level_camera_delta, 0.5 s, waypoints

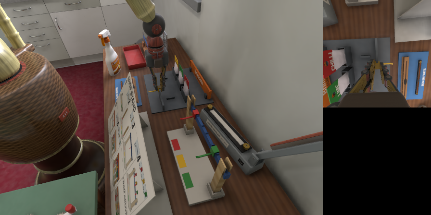R -39 521 658, 1 100 0, -98 0 -19, 15. Base. Camera 1253, -4 71 70, 100 5 0

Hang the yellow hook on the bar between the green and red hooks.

R551364368500502500485 B500500500
